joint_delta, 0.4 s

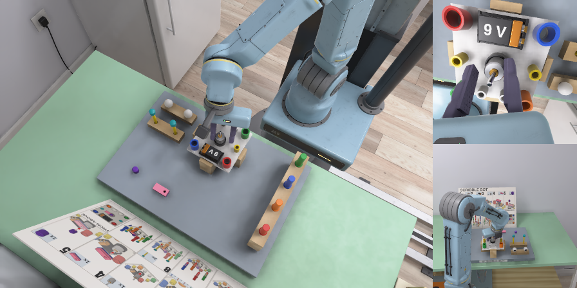R joints 15 3 -18 127 16 47 94, 408 -154 114, 35 13 -93, 35 -94 1, 35. Torso joints 352. Camera 713 26 852, -35 -20 -91, -51 86 1

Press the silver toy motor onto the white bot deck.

R499490499482473528514500
